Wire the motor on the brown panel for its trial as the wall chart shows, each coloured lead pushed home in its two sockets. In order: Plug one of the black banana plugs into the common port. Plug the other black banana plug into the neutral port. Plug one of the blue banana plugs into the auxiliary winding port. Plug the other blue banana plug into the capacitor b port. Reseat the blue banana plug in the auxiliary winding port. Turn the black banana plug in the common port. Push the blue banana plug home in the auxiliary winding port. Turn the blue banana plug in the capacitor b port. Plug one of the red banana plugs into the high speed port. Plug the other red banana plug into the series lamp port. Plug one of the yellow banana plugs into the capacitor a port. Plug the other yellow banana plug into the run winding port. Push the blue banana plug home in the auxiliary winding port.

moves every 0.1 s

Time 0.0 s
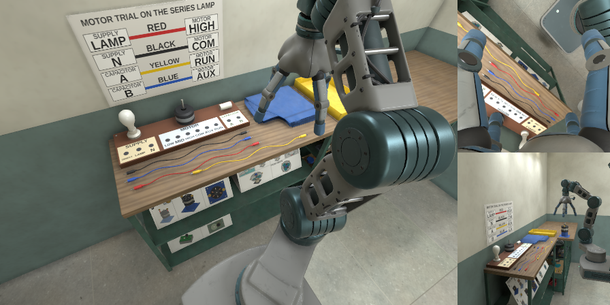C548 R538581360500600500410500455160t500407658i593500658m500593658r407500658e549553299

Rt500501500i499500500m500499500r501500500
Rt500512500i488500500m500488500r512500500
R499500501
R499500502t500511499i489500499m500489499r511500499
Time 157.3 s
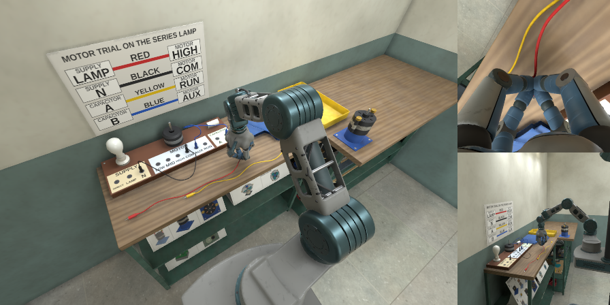C548 R512677404510599507445500584003t500491655i509500655m500513657r487500657e533575345

R488488496494447496500e496494494
R487489496495447497500e495494497
R486490496495447497500e495495497
R486491496494447496500e494496497
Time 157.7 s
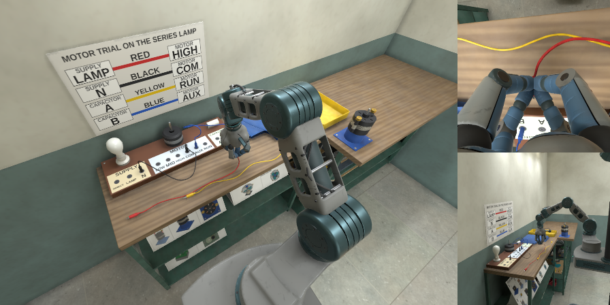C548 R506672403510599507403508521003t500491655i509500655m500513657r487500657e531573343

R485492496494447496500e493497498
R484492496494447496500e493496497
R485492496494447496500e492497499
R485493496495448497500e493498499
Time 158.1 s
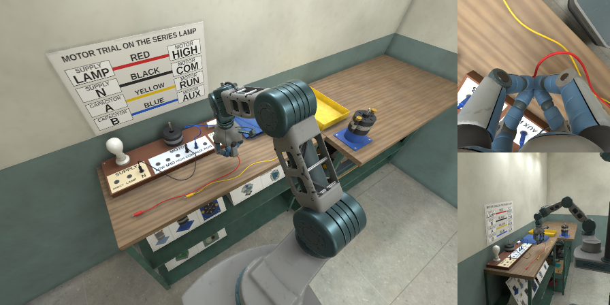C548 R500669401510599507417512446003t500491655i509500655m500513657r487500657e528571342

R484494496495450497500
R484494496495452497500
R484495497496458497500
R484495497497466497500
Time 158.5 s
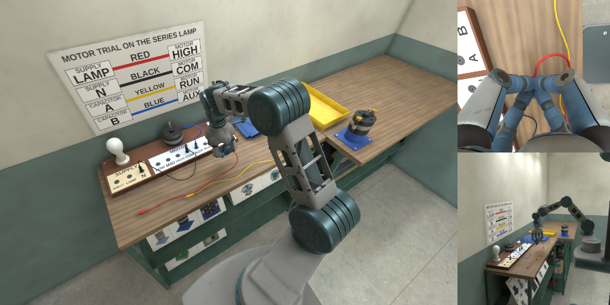C548 R493666399510599507468510406003t500491655i509500655m500513657r487500657e525570342

R483495497499478496500
R483495497503487494500
R482496496506489492500
R482497496507488491500
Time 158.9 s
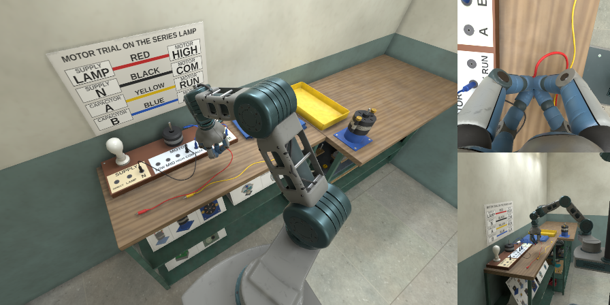C548 R486664398517598514491516402003t500491655i509500655m500513657r487500657e518569341

R482498497508487490500
R482498497509487490500
R482497497510486491500
R482497497510486491500
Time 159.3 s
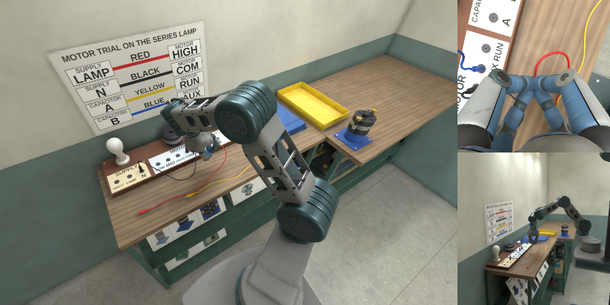C548 R479663397525592531513528405003t500491655i509500655m500513657r487500657e508569337

R483498497510486492500e482505487
R482499498511486493500
R483499498511486493500
R482499499511485494500
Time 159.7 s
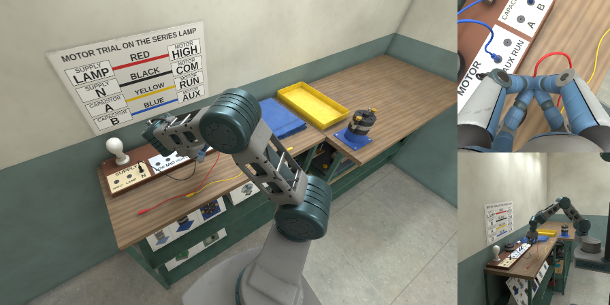C548 R471662397526583549535539415003t500491655i509500655m500513657r487500657e501571332

R483500499511485495500
R484500499511485495500
R484501500511485496500
R483501501511485497500
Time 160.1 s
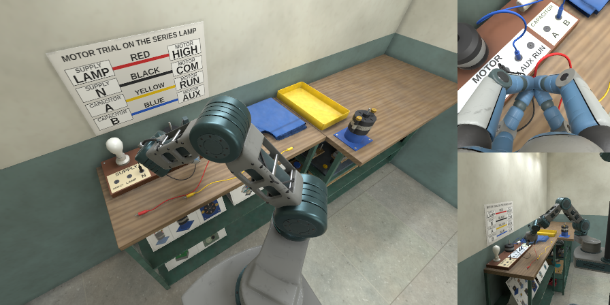C548 R464662397518572567555549432003t500491655i509500655m500513657r487500657e497572327

R484501502511484498500
R484501502511484498500
R485502503511484499500
R485503504511484500500
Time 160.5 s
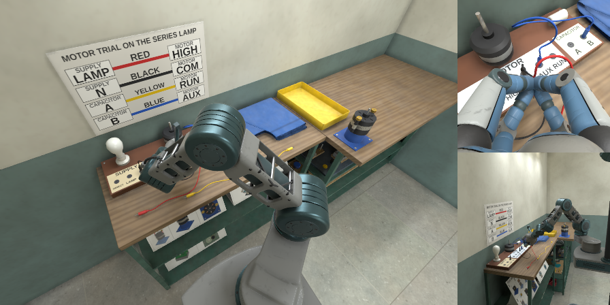C548 R457662399502560580570556456003t500491655i509500655m500513657r487500657e495574324

R486503505511484501500
R486504507511484501500e492506501
R487505508511483501500e489505505
R487506508511483502500e491510506
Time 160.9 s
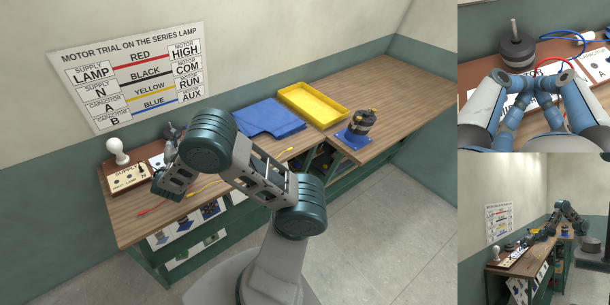C548 R450663402481547586576562483003t500491655i509500655m500513657r487500657e491576324

R489506509510483503500e497513508
R493505509510483504500e494515512
R495505509509484504500e491513516
R495507507507485503500e491516516
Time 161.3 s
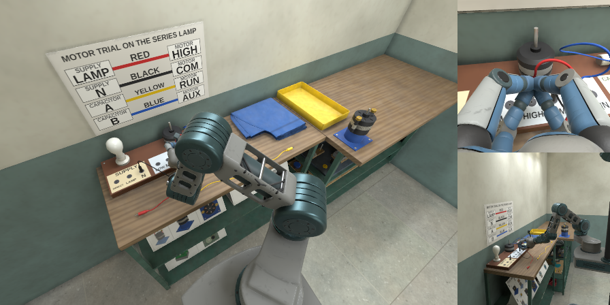C548 R446666405459534584574566510003t500491654i509500654m500513657r487500657e488582329

R497506506506488503500e495514516
R500504504505491503500e496514513
R500502502503495502500
hold
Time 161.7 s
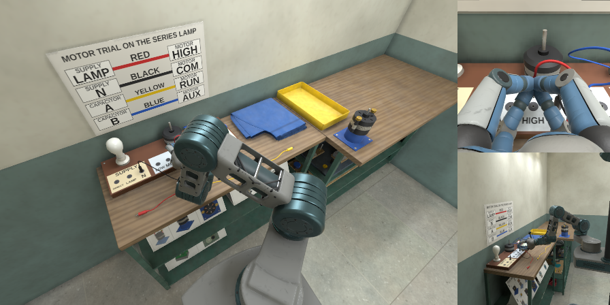C548 R445667406448528581570568521003t500491654i509500654m500513657r487500657e486588333

hold
hold
R501507499497499498500
R502513497495499497500
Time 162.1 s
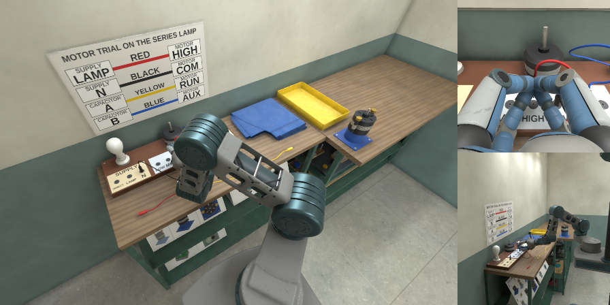C548 R445669406448531580571567520003t500491654i509500655m500513657r487500657e486587334

R501513498496500498500t500512494i482500488m500475484
R501510499498500499500
hold
hold
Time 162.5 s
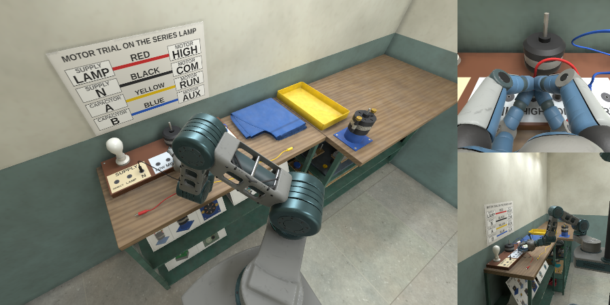C548 R446673406449533579572567518002t500492655i509500655m500513657r487500657e485588335

R500500500
hold
hold
hold
